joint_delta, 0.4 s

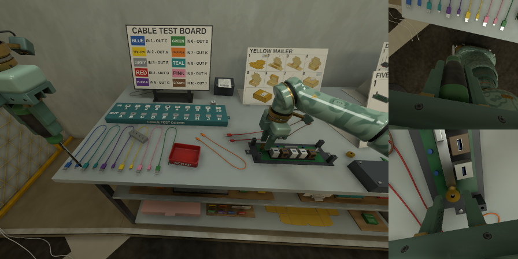R joints 88 40 -81 83 -135 111 94, 566 -252 56, 0 -1 -100, -100 -3 0, 31. L joints 147 68 -111 119 161 -127 95, 382 322 271, 0 0 -100, -2 -100 0, 29. Torso joints 283. Base. Camera 172 4 474, 74 4 -68, 5 -100 0

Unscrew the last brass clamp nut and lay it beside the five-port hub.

R447494581505423557969500 L500500500500500500500490 B500500500
